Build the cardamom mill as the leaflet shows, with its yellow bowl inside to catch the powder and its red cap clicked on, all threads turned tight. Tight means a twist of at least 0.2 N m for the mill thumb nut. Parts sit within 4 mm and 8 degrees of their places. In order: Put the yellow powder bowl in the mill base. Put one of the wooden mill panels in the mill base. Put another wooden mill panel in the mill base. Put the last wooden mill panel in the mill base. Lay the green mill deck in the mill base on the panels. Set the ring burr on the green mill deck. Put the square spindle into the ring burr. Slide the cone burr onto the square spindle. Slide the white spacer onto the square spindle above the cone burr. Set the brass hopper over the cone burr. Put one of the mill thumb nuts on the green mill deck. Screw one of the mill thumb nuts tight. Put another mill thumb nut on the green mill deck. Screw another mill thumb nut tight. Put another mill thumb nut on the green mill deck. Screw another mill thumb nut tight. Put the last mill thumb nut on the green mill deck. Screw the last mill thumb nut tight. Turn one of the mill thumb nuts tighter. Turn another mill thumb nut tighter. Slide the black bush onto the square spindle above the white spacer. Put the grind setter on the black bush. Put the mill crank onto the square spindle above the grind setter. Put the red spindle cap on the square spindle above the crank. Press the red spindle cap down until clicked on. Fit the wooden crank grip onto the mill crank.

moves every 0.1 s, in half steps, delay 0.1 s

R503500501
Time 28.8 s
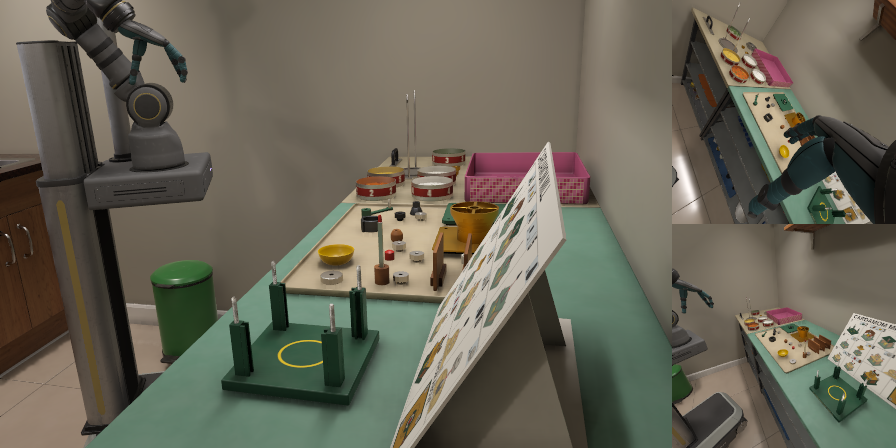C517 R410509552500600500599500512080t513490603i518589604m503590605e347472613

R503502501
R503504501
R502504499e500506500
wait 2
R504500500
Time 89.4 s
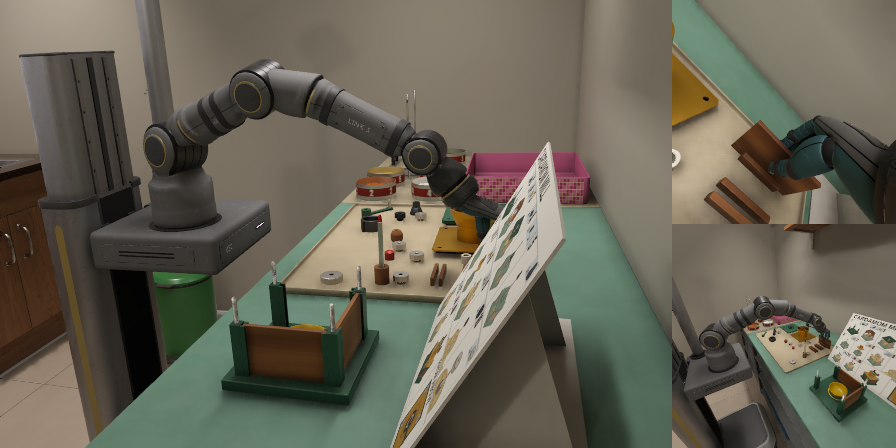C517 R564587483507600498596493473003t512531606i520546606m506547606e466515515

Rt506539475i496483490m498481488
Rt507541471i496480488m499479486
Rt507539472i496479488
Rt507539473
hold
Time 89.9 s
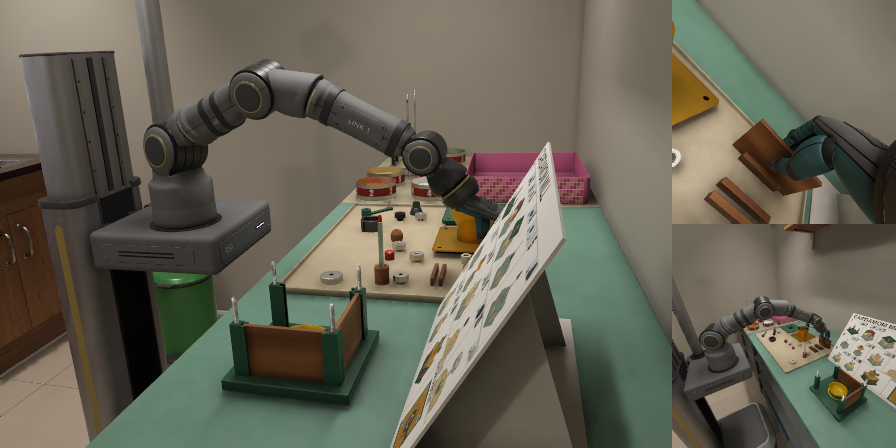C517 R564587483507600498596493473000t512535604i519547605m505546606e466515515

hold
R499486498500502500500
R498472496500506500500
R495454494500512500500
R491442491500518500500
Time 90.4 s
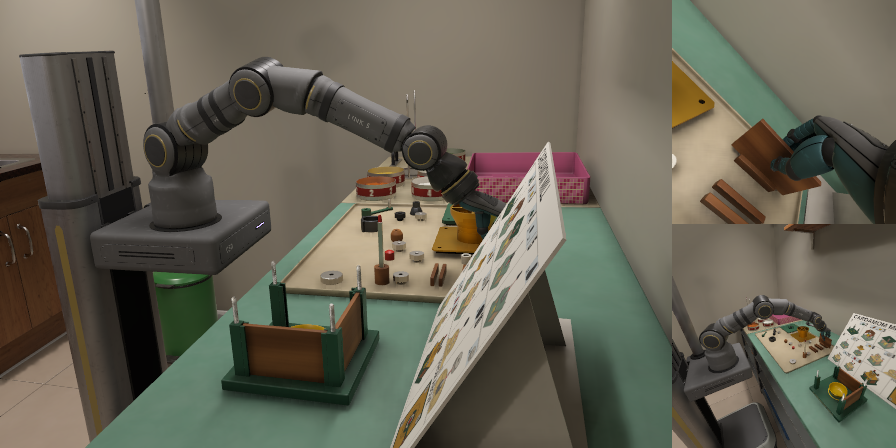C517 R564584483507600497595493470000t513535604i520546605m505546606e466514515

R484426486500526500500
R477416476500532500500e484456526
R468414467501538502500
R458420456501542502500
R451430451500544500500
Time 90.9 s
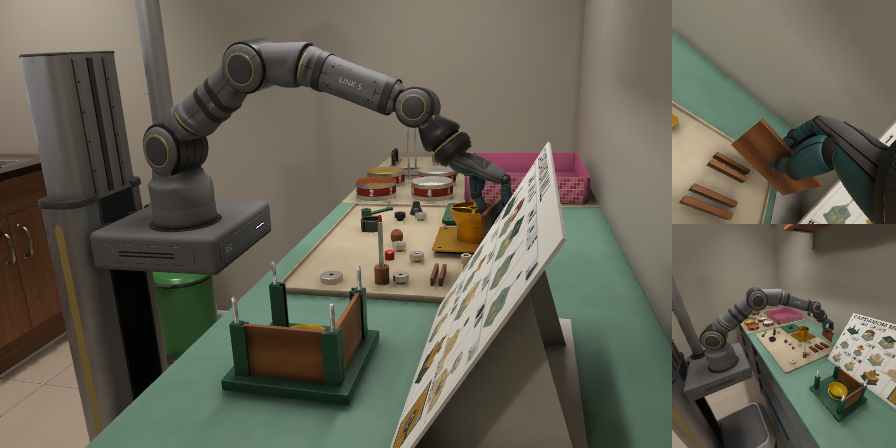C517 R559567478506600496586493449000t513535604i520546605m505546606e463505521

R443438444498544501500
R437446442498544501500
R432452440500544500500
R428458440500544500500
R423464440501544502500
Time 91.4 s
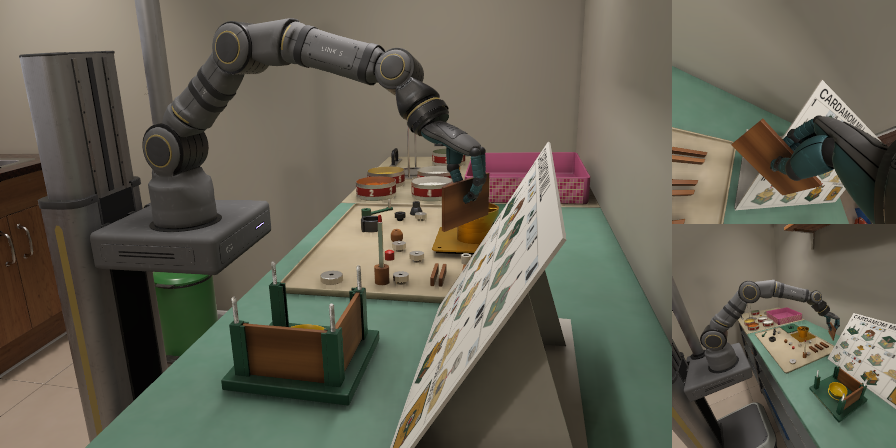C517 R545554465505600494563493422000t513535604i520546605m505546606e458497526

R422470443499544503500
R419474445499544503500
R414478449498544501500
R411482453500544500500
R409488456500544500500
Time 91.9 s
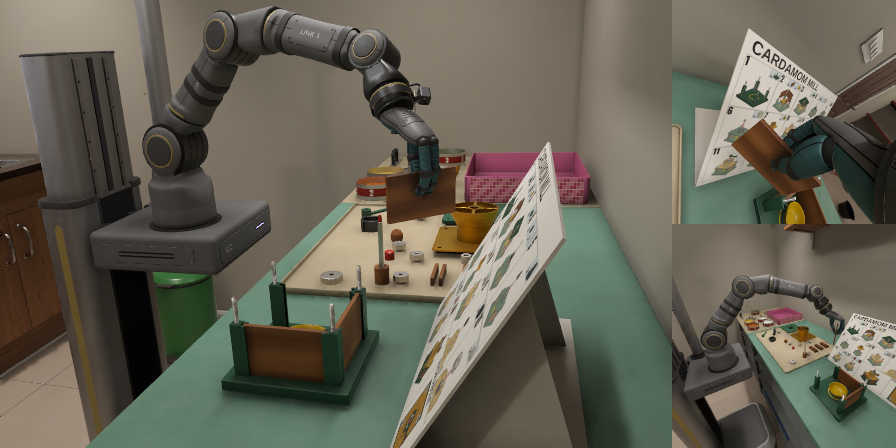C517 R526547452502600493532493406000t513535604i520546605m505546606e454493528

R408492459500544500500
R405500463499544503500t506538474
R404506465499544503500
R409518470501542502500
R418526474500540500500
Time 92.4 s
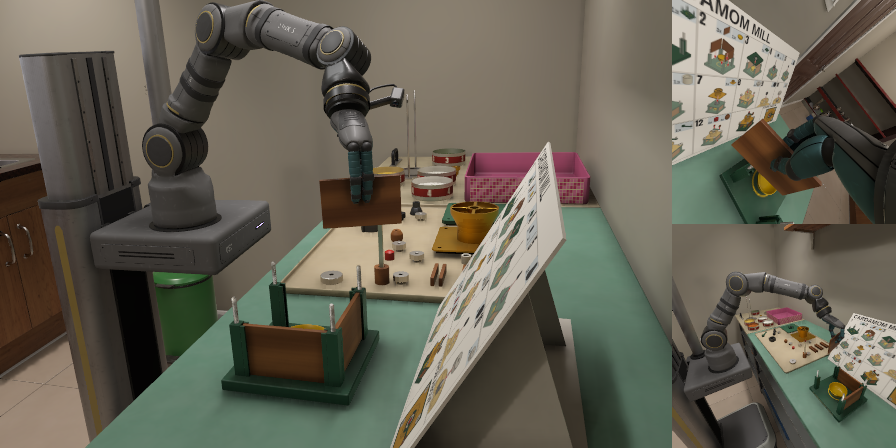C517 R504547443499600493497493400000t513535604i520546605m505546606e450489529

R432532480500534500500
R447534484498528501500
R463532489500522500500m498478485
R477528494501514502500
R489518496501508502500
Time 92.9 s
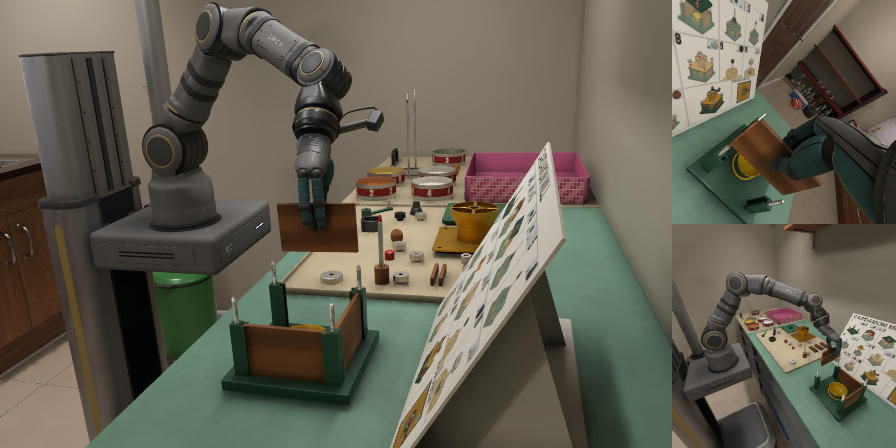C517 R491554439498600493474493404000t513534604i520546605m505546606e450489529

hold
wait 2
R500500500
R501504502498500501500
R499508503496500502500
R500510504497500504500
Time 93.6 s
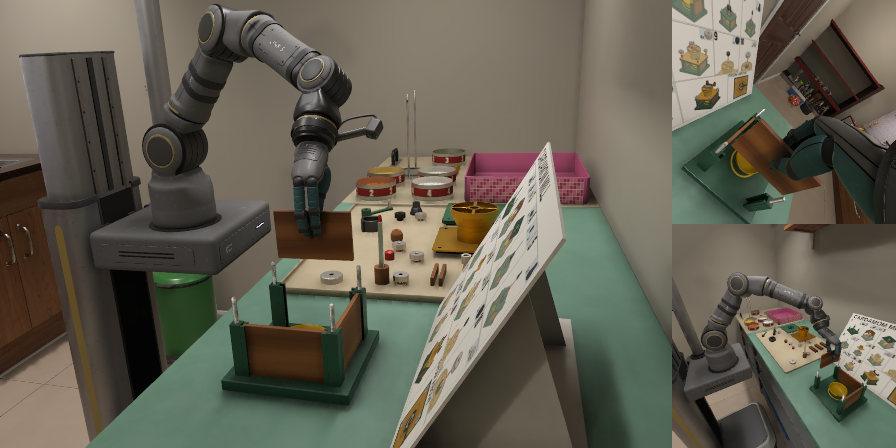C517 R490556439497600493472493404000t513534604i520546605m506546605e452490529

R499512503
R500512500
R500512500
R500512500
R500512500
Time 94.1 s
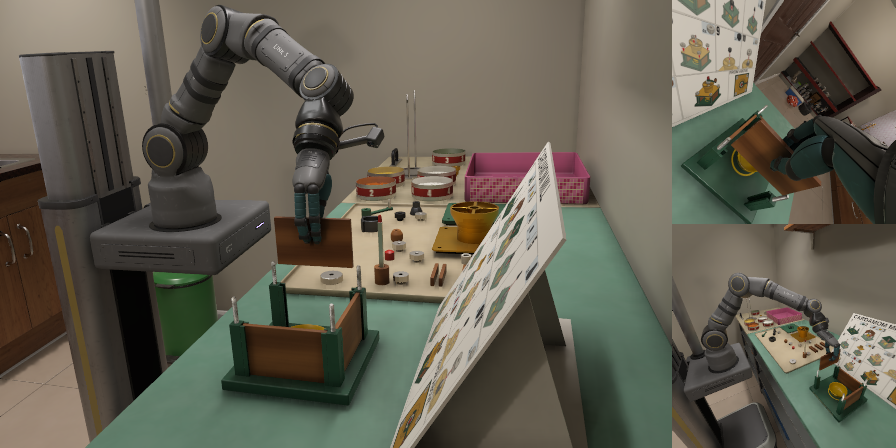C517 R490559439495600492472491405000t513534604i520546605m506546605e453491529

R499512498
R500512500
R500512500
R500512500
R500512500
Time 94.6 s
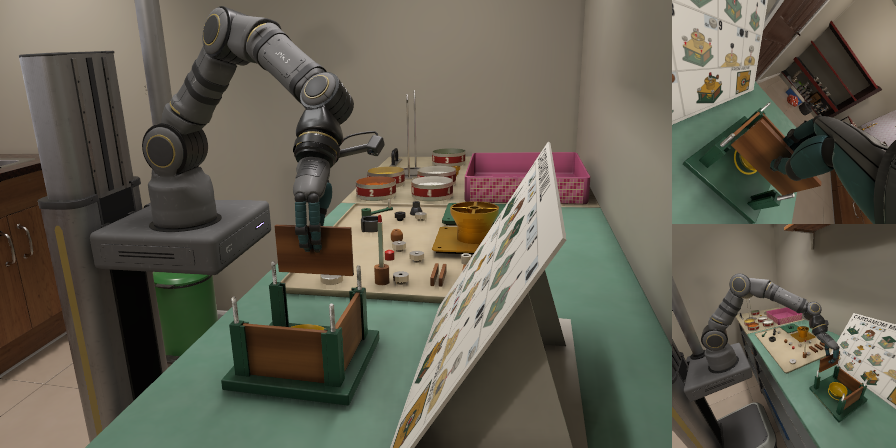C517 R490562439495600492472491405000t513534604i520546605m506546605e454492529

R500512500
R500512500
R499512498
R499512498
R500512500
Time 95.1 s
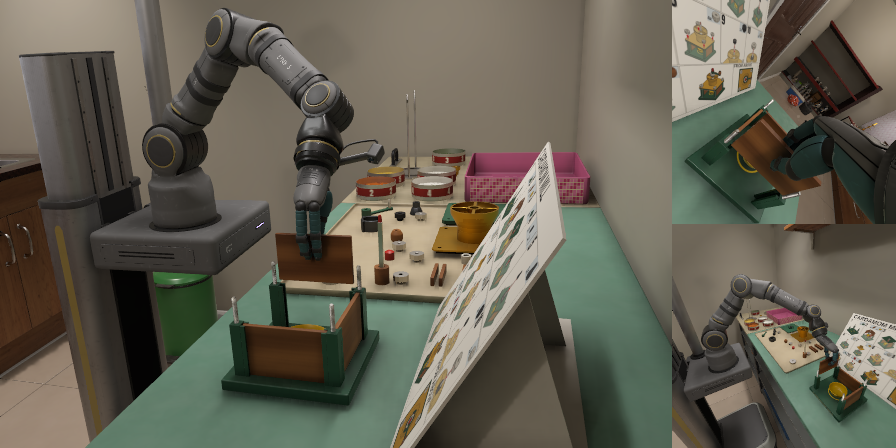C517 R489565439495600492472491404000t513534604i520546605m506546605e454492529

R502512499
R502512499
R500512500
R500512500
hold
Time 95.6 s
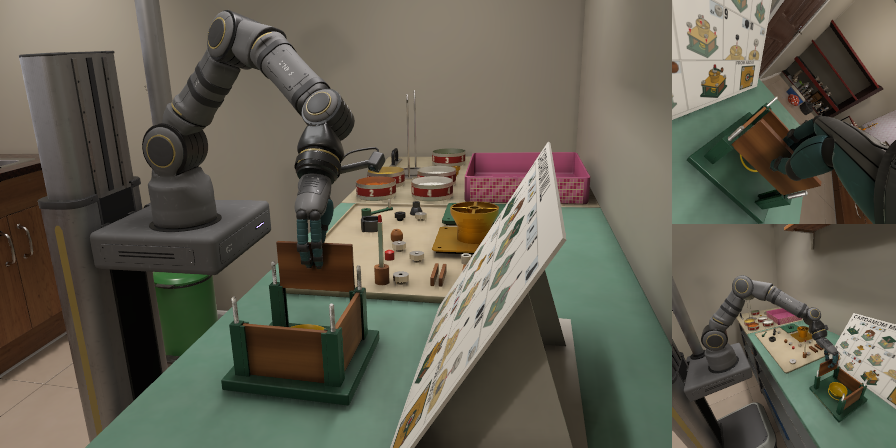C517 R490568439496600492472491405000t513534604i520546605m506546605e456493529

hold
hold
R500512500
R500528500
R498544501498500501500
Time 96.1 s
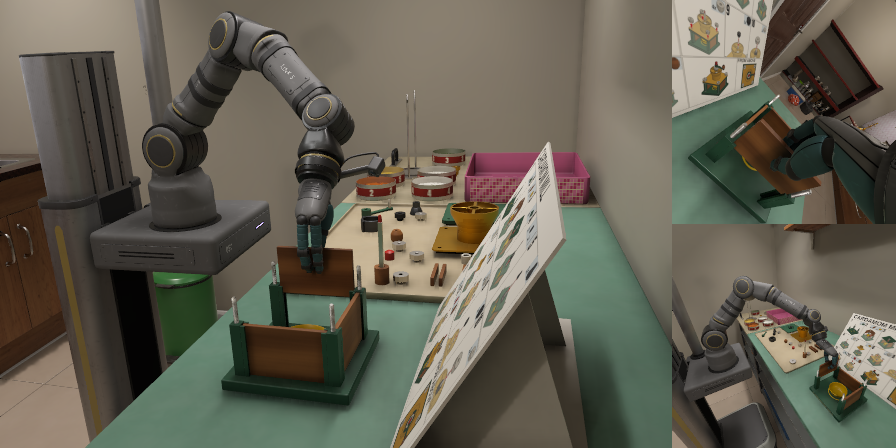C517 R490570439495600492472491404000t513534604i520546605m506546605e456494528

R497552499
R499554498
R500550500
R500536500
R500524500t505538475
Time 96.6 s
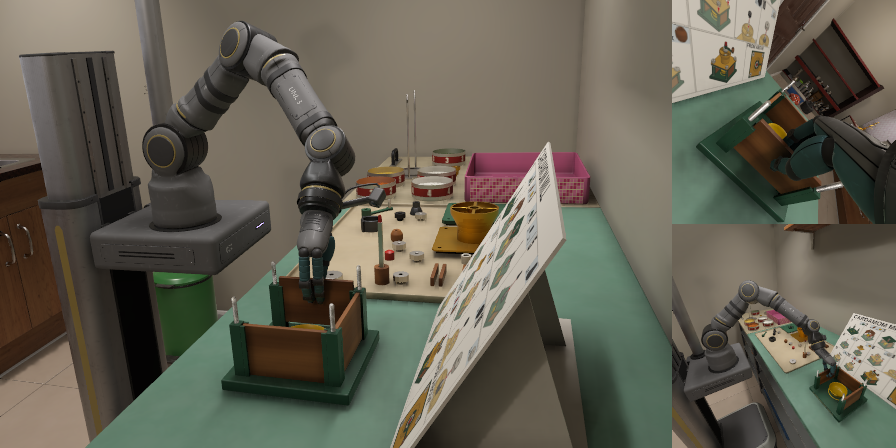C517 R489582439495600491472490405000t513534604i520546605m506546605e461498527

hold
hold
hold
Rt503530483i496484492m498483489
Rt501511496i499494498m499494497
Rt500499500i499501500m500501500
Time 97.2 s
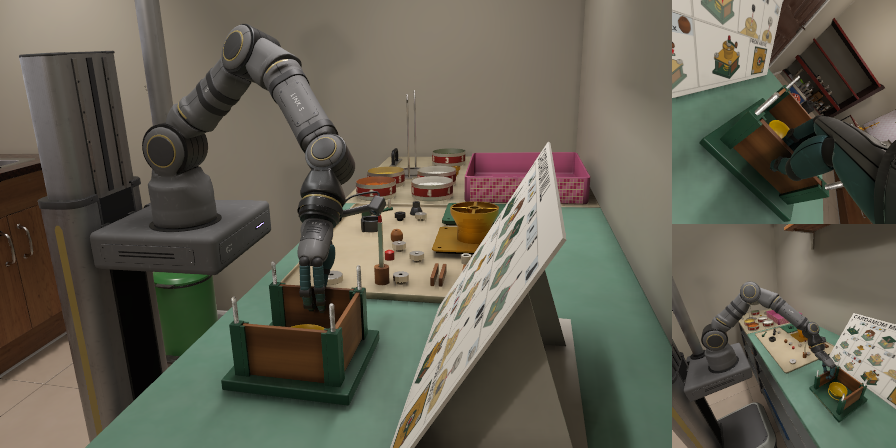C517 R489584439495600491472490405000t513534604i522546605m506546605e462500527

Ri498502500
Rt499499500i499502500m500502500
Rt500499500i499502500m500502500
Rt500494500i500506500m500505500
Rt500489499i500510500m500509499
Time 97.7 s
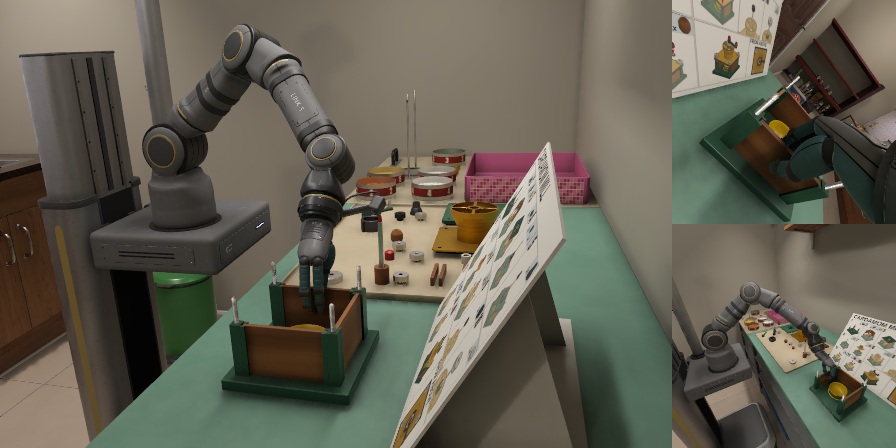C517 R489584439495600491472490405006t512531605i520549605m505549606e462500527

Rt500491499i500507500m500507499
Rt500495500i500503500
Rm500501500
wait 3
R500488500
R500476500
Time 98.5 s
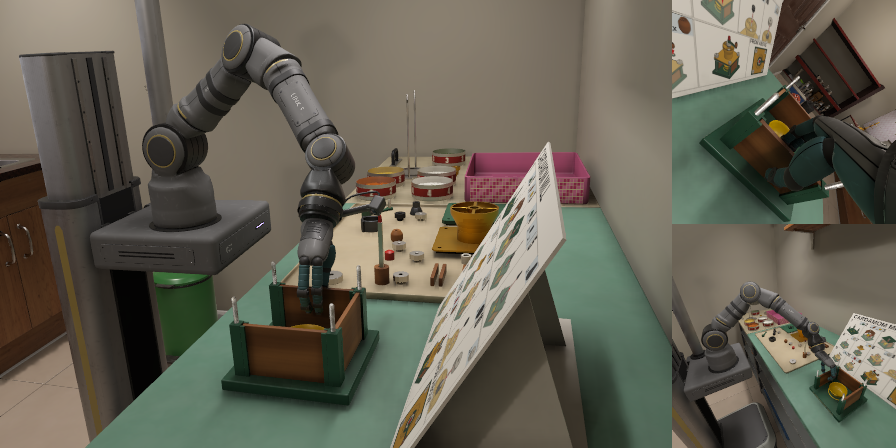C517 R489584439495600491472490405022t512522605i520557605m506557605e462500527

R500468500
R500466500
R500466500
R500468500
R499478498
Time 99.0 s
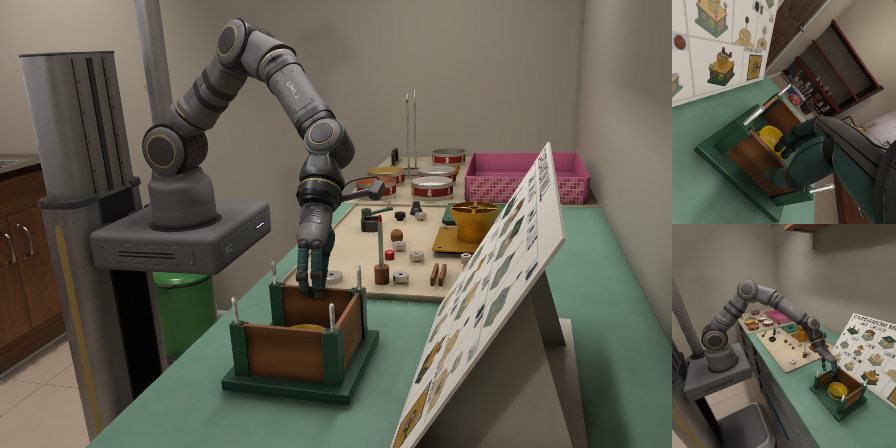C517 R489577439495600491472490405022t512522605i520557605m506557605e459497528

hold
hold
R500500500
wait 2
Rt500497500i499505501m500497498
Rt500487501i498516502m499486488
Rt500476501i497526501m499480474
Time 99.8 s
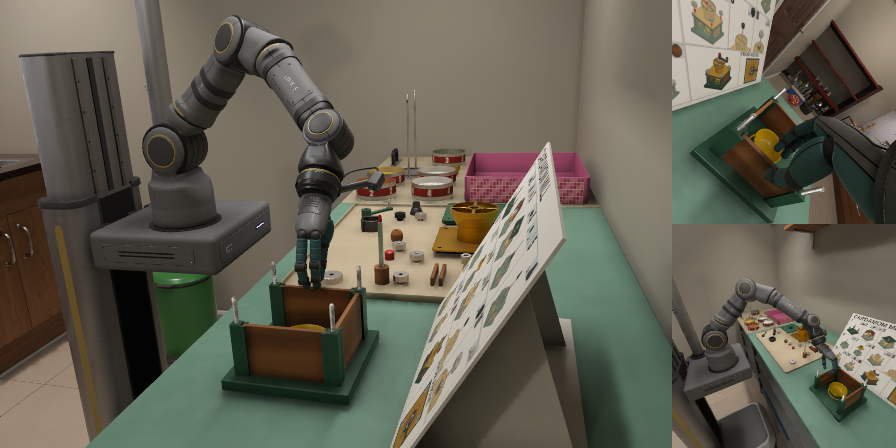C517 R489574439495600491472490405022t512522605i520557605m506557605e458496528

Rt500472499i494526498m499484464
Rt501479497i495517496m501493471
Ri496508497m501498485
Rm501499495
Rm500500497
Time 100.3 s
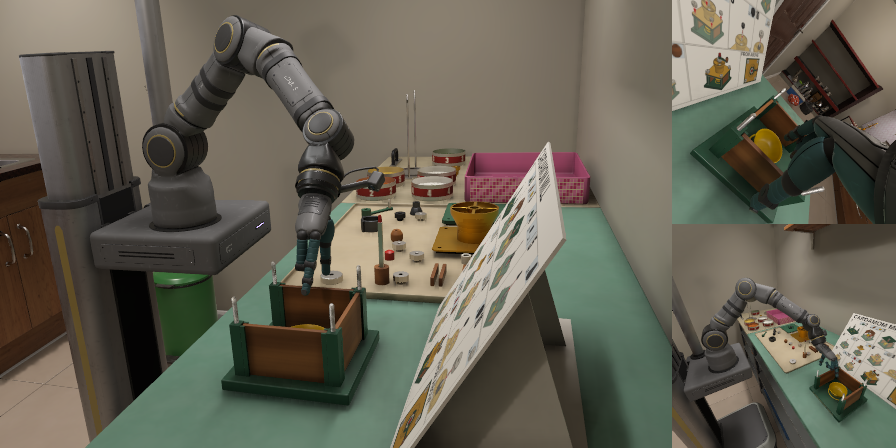C517 R489575439495600491472490405056t513492604i514586605m505536566e458496528

Rt500499500
hold
hold
hold
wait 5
R503488505500496500500t500507501i500496500
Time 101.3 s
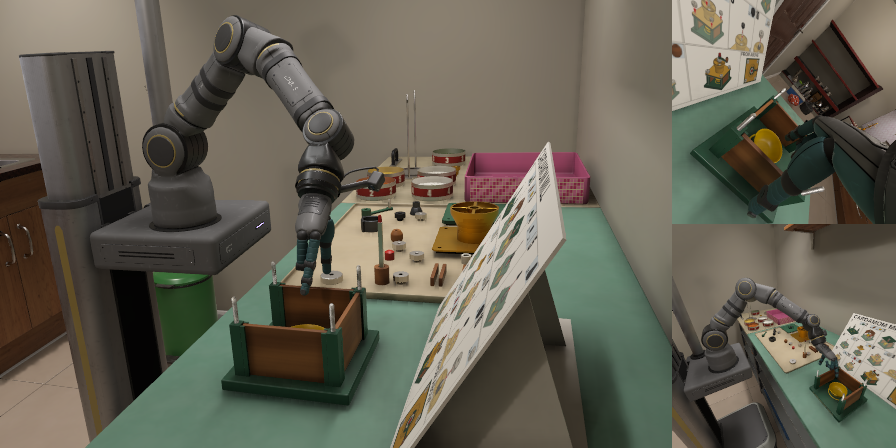C517 R489575439495600491472490405059t513490603i513586605m505536563e458496528

R507476510500490500500t500513501i500491500
R515462521500482500500t500515501i500488500
R521456534502474499500t500512500
R531450549502466499500t500512500i500492499
R539448561502460499500t499513500i499489500
